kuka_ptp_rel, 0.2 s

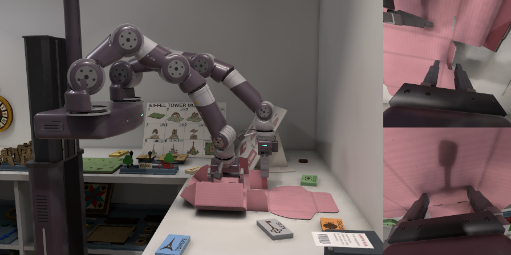R joints -21 50 59 43 52 29 -115, 453 57 779, 0 41 -91, -100 0 0, 93. L joints -7 70 17 47 0 46 6, 587 121 827, 0 0 -100, 2 100 0, 38. Torso joints 764. Base. Camera 551 -1348 1208, -15 98 -15, 99 15 -2

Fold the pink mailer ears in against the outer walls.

R: GRIP(93.9)
L: PTP_REL {A1 0.03, A2 1.47, A3 -0.61, A4 -1.18, A5 0.14, A6 0.71, A7 -0.45}
L: GRIP(33.0)
